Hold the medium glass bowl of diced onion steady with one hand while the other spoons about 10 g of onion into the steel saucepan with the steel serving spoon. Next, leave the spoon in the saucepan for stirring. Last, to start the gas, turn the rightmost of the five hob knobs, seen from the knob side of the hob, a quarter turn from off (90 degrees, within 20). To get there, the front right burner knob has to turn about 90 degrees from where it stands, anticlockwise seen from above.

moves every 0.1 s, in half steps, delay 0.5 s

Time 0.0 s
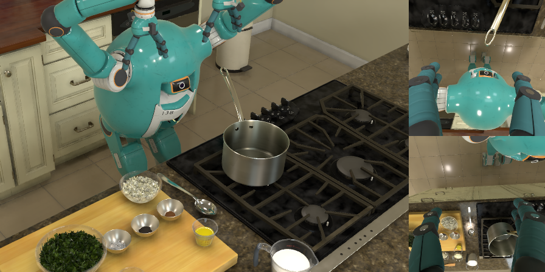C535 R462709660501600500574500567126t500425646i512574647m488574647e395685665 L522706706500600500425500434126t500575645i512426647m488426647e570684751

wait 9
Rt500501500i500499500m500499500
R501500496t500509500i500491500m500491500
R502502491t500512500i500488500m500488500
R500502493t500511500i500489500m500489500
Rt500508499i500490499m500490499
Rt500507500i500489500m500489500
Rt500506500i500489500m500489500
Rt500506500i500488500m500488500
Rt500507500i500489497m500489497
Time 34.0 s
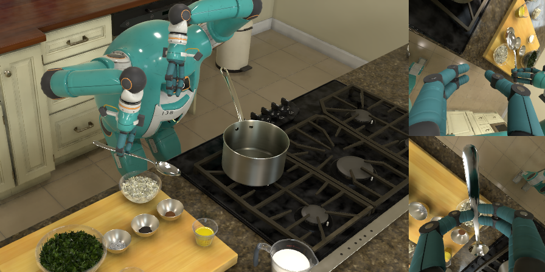C535 R451748590486599493512508599006t500487630i512509631m488509631e400718630 L483731645494586449474449418028t500523646i512478647m488478647e545688723

R469482465497476520500e509490502 L463554436484484505500
R470482470496478519500e506490502 L471552439486486505500
R474484478495482521500e503490502 L481552444490490503500
R477486483495484524500e503492502 L492550447493494502500
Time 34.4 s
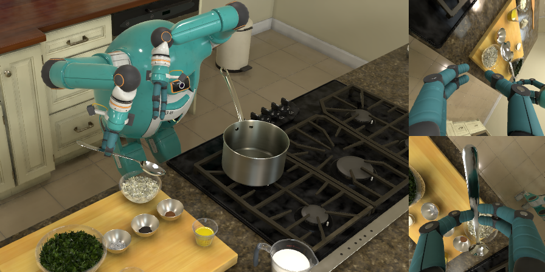C535 R442743583476596489494510599006t500487630i512509631m488509631e400711632 L473742632498578438488438422028t500523646i512478647m488478647e534694714

R480488490495488524500e501488506 L498548449
R481492499493490522500e497488508 L501550454
R488492503495494516500e497490508 L504532468498500499500
R496498502497498508500e500496503 L501514488
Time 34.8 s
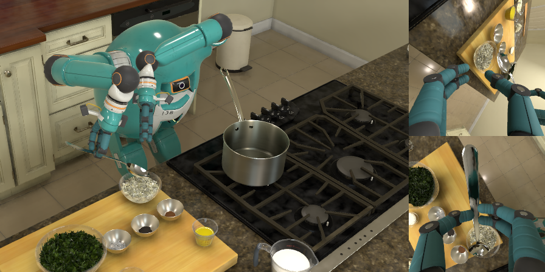C535 R434738574463591481473509596006t500487630i512509631m488509631e402708633 L465755616503570429502429430028t500523646i512478647m488478647e521702707

R500498500
hold
hold
L500508493
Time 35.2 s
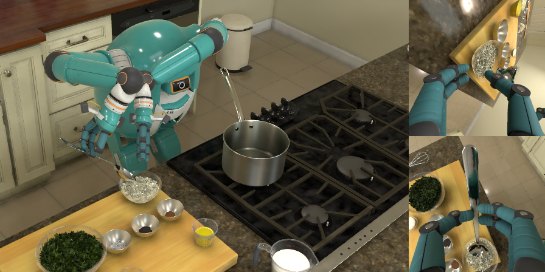C535 R429736572450582473463508593006t500487630i512509631m488509631e402706634 L464765605504569427504427431028t500523646i512478647m488478647e514713702

L500518483
L498522479
L500520480
L500516483
L502514484
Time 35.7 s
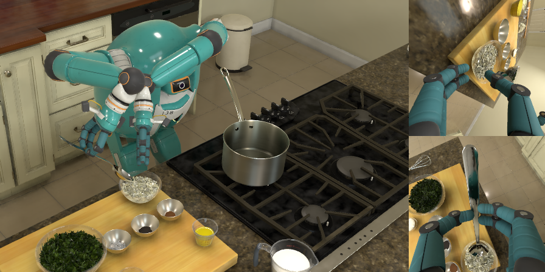C535 R429735572449581472462508592006t500487630i512509631m488509631e402705634 L464766605504568427504427432028t500523646i512478647m488478647e513715701

L500510490
hold
L500500500
hold
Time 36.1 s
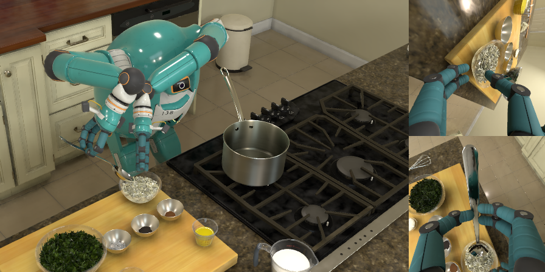C535 R429736572449581472463508592006t500487630i512509631m488509631e402705634 L464770601504568427504427432028t500523646i512478647m488478647e510720700

Lt500498500i500502500m500502500
L500502500t500494500i500505500m500505500
hold
Lt500494500i500505500m500505500
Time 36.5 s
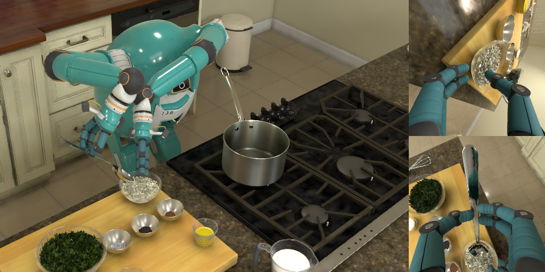C535 R429736572449581472463508592006t500487630i512509631m488509631e402705634 L464772598504568427504427432028t500523646i512478647m488478647e508723699

Lt500494500i500505500m500505500
Lt500495500i500505500m500505500
Lt500494500i500505500m500505500
Lt500494500i500505500m500505500
Lt500499500i500505500m500505500
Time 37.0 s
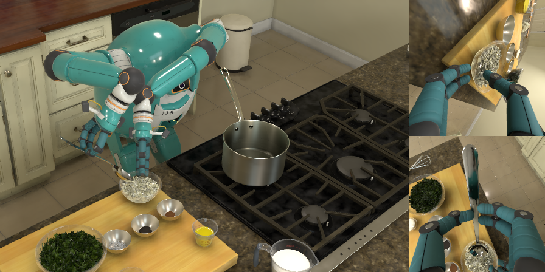C535 R429736572449581472463508592006t500487630i512509631m488509631e402706634 L464772598504568427504427432020t500519646i512482647m488482647e508723699

Li500505500m500505500
Li500505500m500505500
R509512502500500503500 Lt500498499i500503500m500501500
R519526504499500504500e510508490 Lt500493497i500502498m500503498
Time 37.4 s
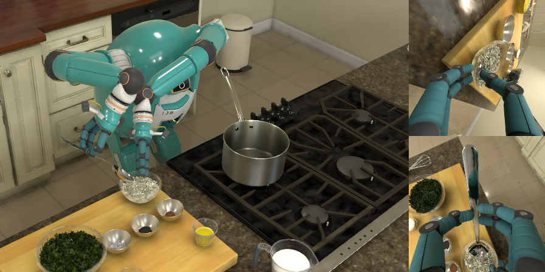C535 R429736573449581472463508592006t500487630i512509631m488509631e402706634 L464772598504568427504427432010t500513646i512486647m488486647e508723699

R524534505498500506500e511512488 Lt500489495i500504497m500505497
R522534504499500504500 Lt500487494i500507496m500508496
R519530504 Lt500489495
R516526505500500500500
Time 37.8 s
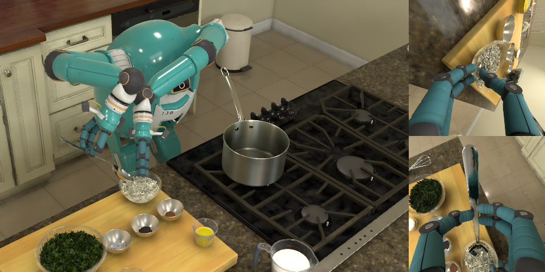C535 R429736573449581472463508592006t500487630i512509631m488509631e402706634 L464772598504568427504427432004t500512646i512491647m488491647e508723699

R514528505501500498500 Lt500490496
R511528505502500494500 L500500500
R509528504505502486500
R508530503509502482500
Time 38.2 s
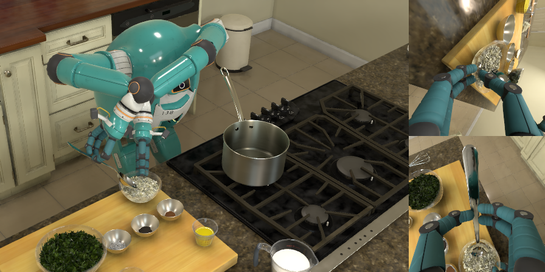C535 R433742573445579472462507592006t500487630i512509631m488509631e405707632 L464772598504568427504427432001t500510645i512492646m488492646e508723699

R504530501511502478500
R498530499511502475500
R494530498512502474500
R494528498513504472500
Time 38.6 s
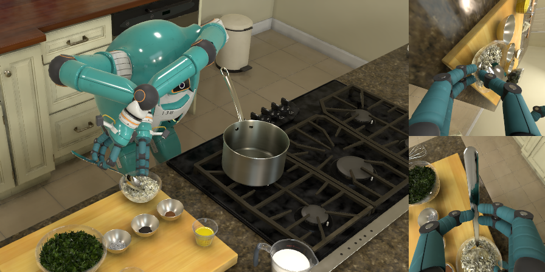C535 R436747574446579472462507592005t500487630i512509631m488509630e406708631 L464772598504568427504427432001t500510645i512492646m488492646e508723699

R494526498512504474500
R492528497512502474500
R491528498510502473500
R490526497511502471500
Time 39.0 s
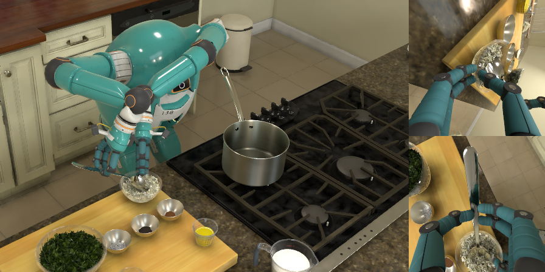C535 R438755575460589479465506593005t500487630i512509631m488509630e402711632 L464772599504568427504427432000t500510645i512492646m488492646e508723699

R492526497511500471500
R492524497508500472500
R491522498506500472500
R491518498504500471500
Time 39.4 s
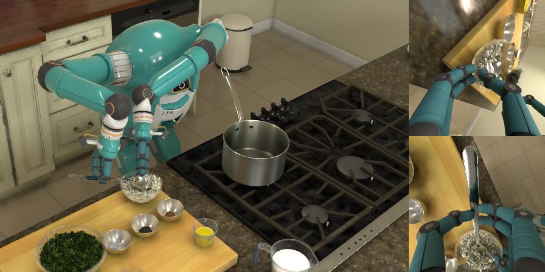C535 R437760574476596488468504595005t500487630i512509631m488509630e396715633 L464772599504568427504427432000t500510645i512492646m488492646e508723699

R492512497505500469500
R492508497505500469500
R491502498505500469500
R491498498506500472500
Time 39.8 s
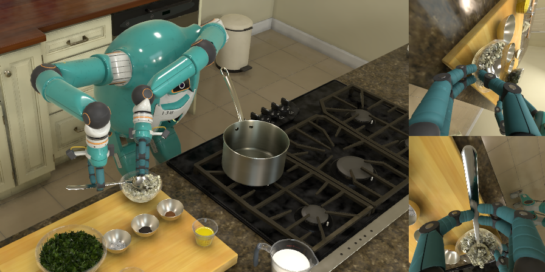C535 R435767574500600496469503595005t500487630i512509630m488509631e390719635 L464772598504568427504427432000t500510645i512492646m488492646e508723699

R491496498504500481500
R497498500502500491500
R500498500
hold
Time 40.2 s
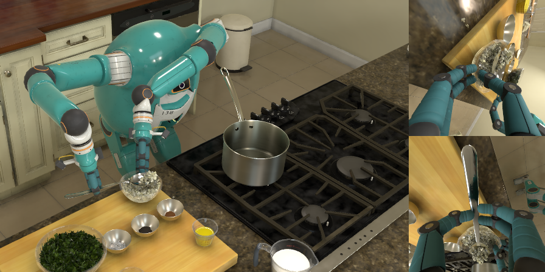C535 R434770573522597500470507595005t500487630i512509630m488509631e384722638 L464772598504568427504427432000t500510645i512492646m488492646e508723699

hold
R500500500501500498500
hold
hold
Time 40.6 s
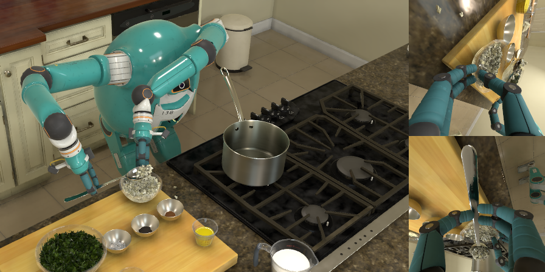C535 R433770573536593503471509595005t500487630i512509630m488509631e382724640 L464772599504568427504427432000t500510645i512492646m488492646e508723699

hold
hold
hold
hold
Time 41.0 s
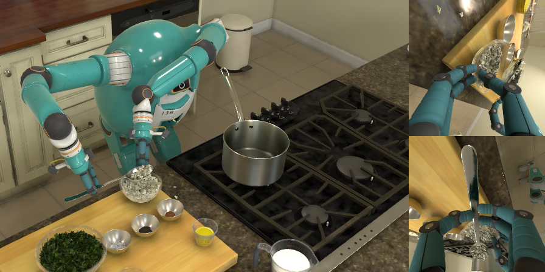C535 R433770573537593503471508595005t500487630i512509630m488509631e382724640 L464772598504568427504427432000t500510645i512492646m488492646e508723699

hold
hold
R501496498
R511474488
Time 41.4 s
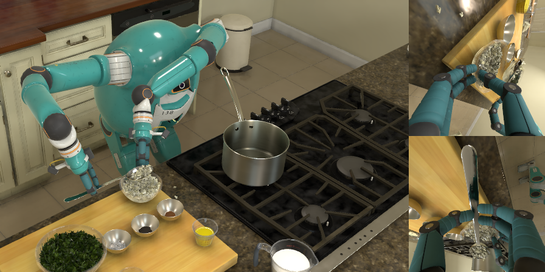C535 R433770573537593503471508595005t500487630i512509630m488509631e382724640 L464772599504568427504427432000t500510645i512492646m488492646e508723699

R524450478
R531438471
R530438470497500500500
R532442476e547468483
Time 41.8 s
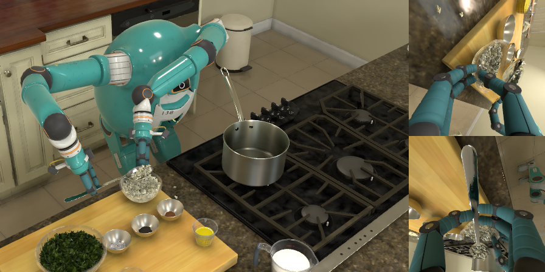C535 R433770573537593503471508595005t500487630i512509630m488509631e382724640 L464772599504568427504427432000t500510645i512492646m488492646e508723699

R535448486
R546454499
R556466511
R564476527
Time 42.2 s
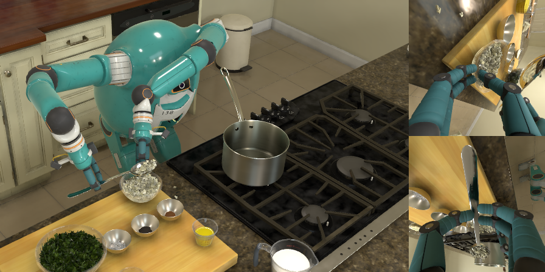C535 R437761569537593503471508595005t500487630i512509630m488509631e389720636 L464772599504568427504427432000t500510645i512492646m488492646e508723699

R572484540498498499500
R576490548
R580492554500498500500
R581492555
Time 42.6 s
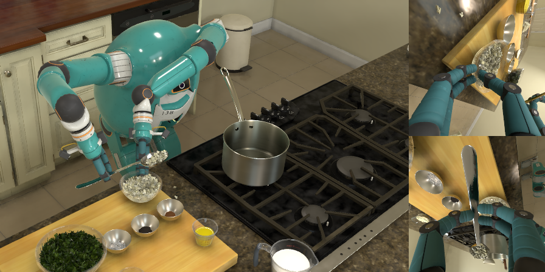C535 R445749566537593502471510595005t500487630i512509630m488509631e398714632 L464772598504568427504427432000t500510645i512492646m488492646e508723699

R581494555500498500500
R581494555
R581494555500498500500
R581494555
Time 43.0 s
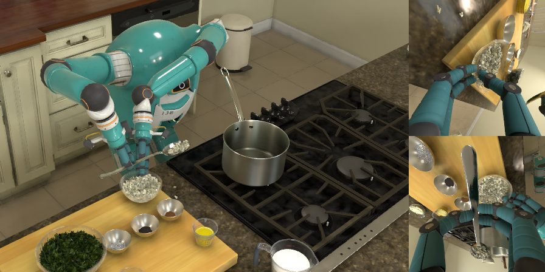C535 R461745574536593501470510595005t500487630i512509630m488509631e399712632 L464772598504568427504427432000t500510645i512492646m488492646e508723699

R581494555500498500500
R581492555e546474499
R580494554501498498500e550472499
R577492551502496501500
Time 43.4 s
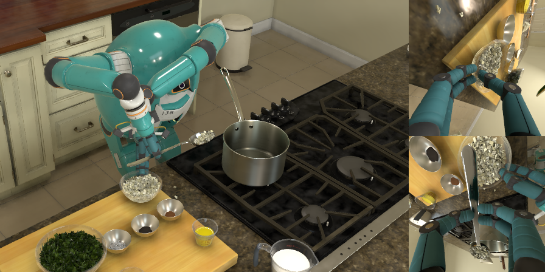C535 R479744586535594501469510595005t500487630i512509630m488509631e403709632 L464772598504568427504427432000t500510645i512492646m488492646e508723699

R572492548499496504500
R565490540495498506500
R555488530493496510500
R540486520491494516500
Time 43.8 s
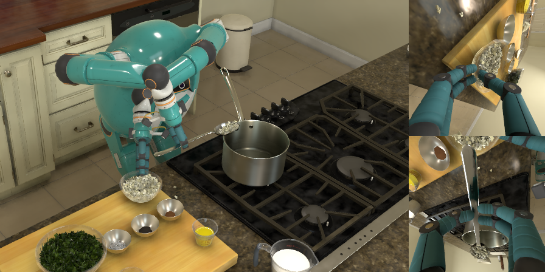C535 R497743598534594501468510594005t500487630i512509630m488509631e412705631 L464772598504568427504427432000t500510645i512492646m488492646e508723699

R529484511487494521500
R520484503484492525500
R514486495482490529500
R513486492480488527500
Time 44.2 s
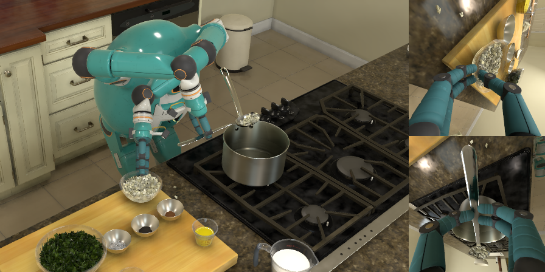C535 R513741608531595501466510593005t500487630i512509630m488509631e425700631 L464772599504568427504427432000t500509645i512492646m488492646e508723699

R514486491479486525500
R516490492478486523500e554484527
R516492492476484522500
R518492493476482522500
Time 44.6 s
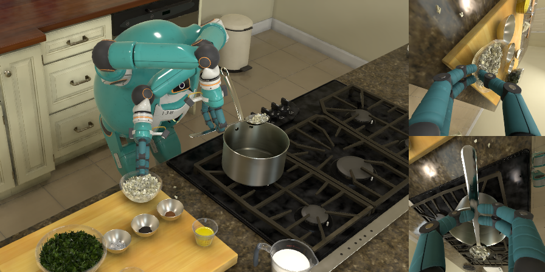C535 R519738611519598494460513591005t500487630i512509630m488509631e440695634 L464772598504568427504427432000t500509645i512492646m488492646e508723699

R519494491476482522500
R521494495476482519500
R523494499477482518500
R525494503477480518500
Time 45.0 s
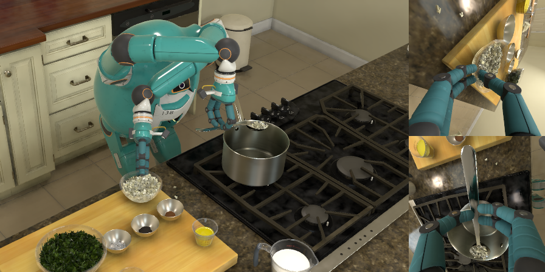C535 R522735608497598478448517583005t500487630i512509630m488509631e453691640 L464772598504568427504427432000t500509645i512492646m488492646e508723699

R528496506476480519500
R528496508475480517500
R528496508475480517500
R527496510475478517500
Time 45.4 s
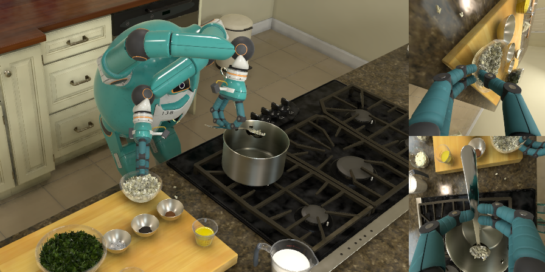C535 R526734606486590460434521572005t500487630i512509630m488509631e462690645 L464772599504568427504427432000t500509645i512492646m488492646e508723699

R529498511475478517500
R529498511475478517500
R527500510478480516500
R515500506487488508500
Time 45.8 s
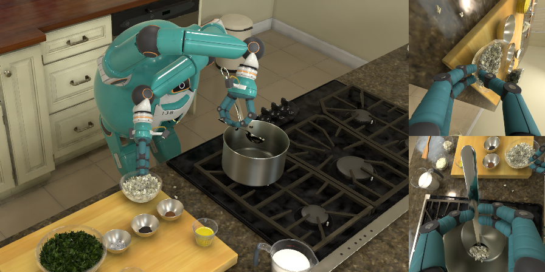C535 R532732607481579442421523557005t500487630i512509630m488509631e469689650 L464772599504568427504427432000t500509645i512492646m488492646e508723699

R506500502496496502500
R500498500
hold
hold
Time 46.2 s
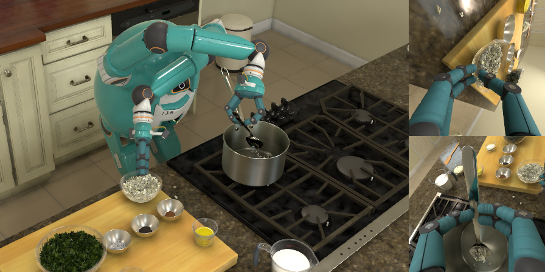C535 R538731609482564425410521539005t500487630i512509630m488509631e474689655 L464772598504568427504427432000t500509645i512492646m488492646e508723699

hold
hold
hold
hold
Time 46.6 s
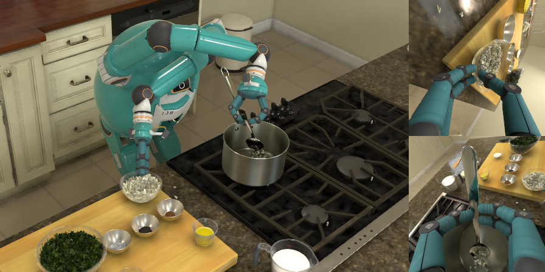C535 R540731609484558420407519533005t500487630i512509630m488509631e476689656 L464772598504568427504427432000t500509645i512492646m488492646e508723699

hold
hold
hold
hold
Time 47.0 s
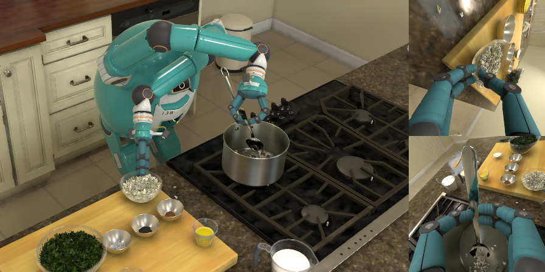C535 R540731610484558420407519533005t500487630i512509630m488509631e476689656 L464772598504568427504427432000t500509645i512492646m488492646e508723699

hold
R507498508490488500500e491496496
R514494515480476500500e483492493
R516492519477470501500e479496485
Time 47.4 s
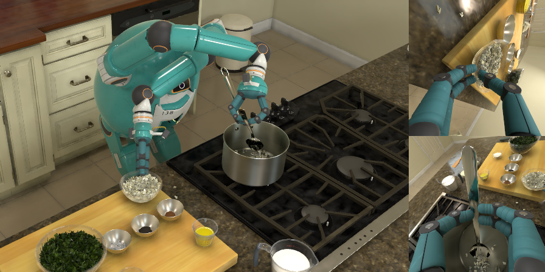C535 R540731610484558421407519533005t500487630i512509630m488509631e476689656 L464772598504568427504427432000t500509645i512492646m488492646e508723699

R516494519477470501500e482498484
R517496517477470501500e482498487
R517494517480472500500e483504483
R509496511487484501500e491508486
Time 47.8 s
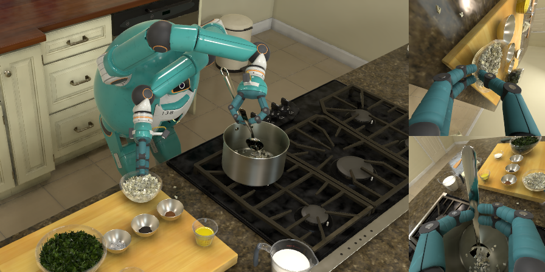C535 R541731610486556418406520529005t500487630i512509630m488509631e475688656 L464772598504568427504427432000t500509645i512492646m488492646e508723699

R500500503498496499500
R494512491512504494500
R487524483524508488500
R484530478529512487500
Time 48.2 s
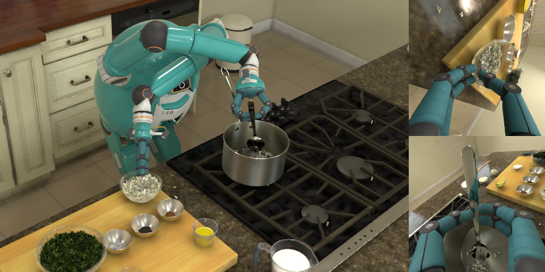C535 R545729614506540409402522503005t500487630i512509630m488509631e471687653 L464772598504568427504427432000t500510645i512492646m488492646e508723699

R484530478531512485500
R484532481531512485500
R484532481531512485500
R486532482531510485500
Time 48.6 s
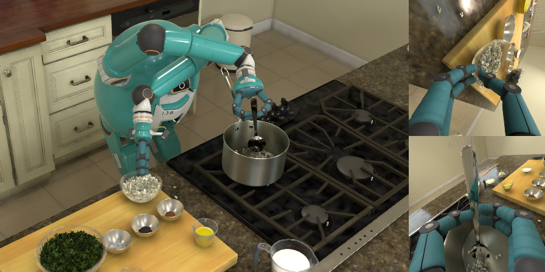C535 R546729615512537408403523496005t500487630i512509630m488509631e469689650 L464772599504568427504427432000t500509645i512492646m488492646e508723699

R486532482529510487500
R488530486528512488500
R491530488526512492500
R496528495521512495500
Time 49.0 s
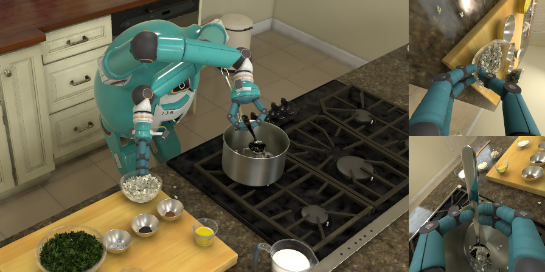C535 R542737610510557418406533512005t500487630i512509630m488509631e464692644 L464772599504568427504427432000t500509645i512492646m488492646e508723699

R500526500518512499500
R504522505518510503500
R507522508515510506500
R508522509514512508500
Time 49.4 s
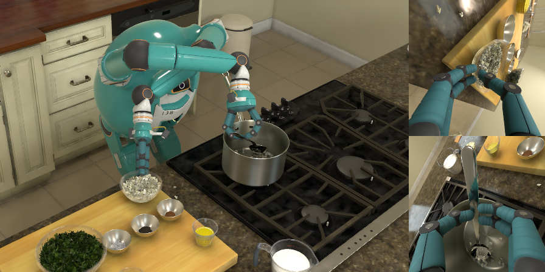C535 R539745607510573432412538528005t500487630i512509630m488509631e460697638 L464772599504568427504427432000t500509645i512492646m488492646e508723699

R508520509512510507500
R504512505506506505500
hold
hold
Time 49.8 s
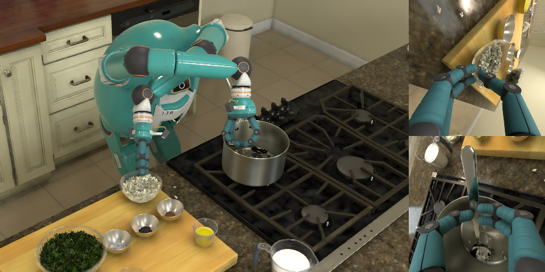C535 R539751607505582443415534541005t500487630i512509630m488509631e461700636 L464772598504568427504427432000t500509645i512492646m488492646e508723699

hold
hold
hold
hold
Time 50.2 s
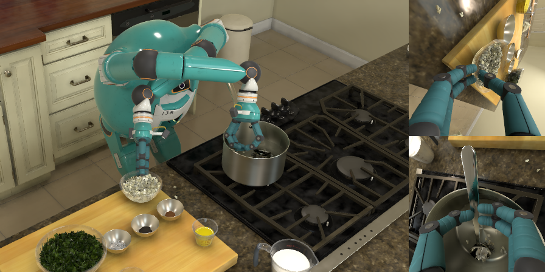C535 R541755608497587450417526549005t500487630i512509630m488509631e467703638 L464772599504568427504427432000t500509645i512492646m488492646e508723699

hold
hold
hold
hold
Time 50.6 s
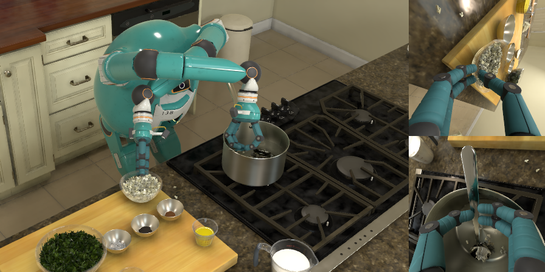C535 R540755608497587450417526549005t500487630i512509630m488509631e467703638 L464772599504568427504427432000t500509645i512492646m488492646e508723699

hold
hold
hold
hold
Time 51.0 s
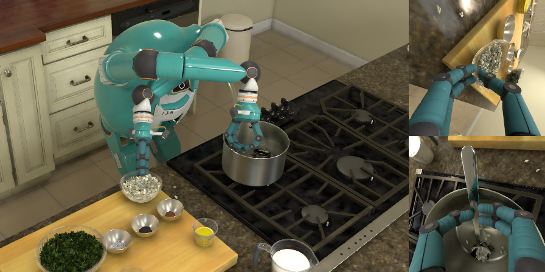C535 R540755608497587450417526549005t500487630i512509630m488509631e467703638 L464772599504568427504427432000t500509645i512492646m488492646e508723699

hold
hold
hold
hold
hold
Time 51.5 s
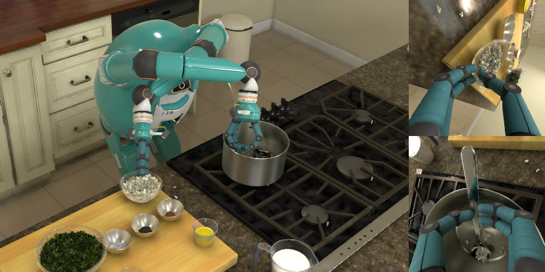C535 R540755608497587450417526549005t500487630i512509630m488509631e467703638 L464772599504568427504427432000t500509645i512492646m488492646e508723699

hold
hold
hold
hold
hold
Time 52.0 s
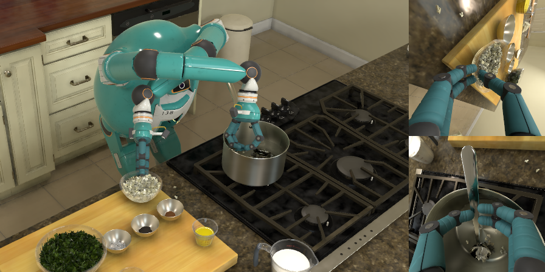C535 R540755608497587450417526549005t500487630i512509630m488509631e467703638 L464772599504568427504427432000t500509645i512492646m488492646e508723699

hold
hold
hold
hold
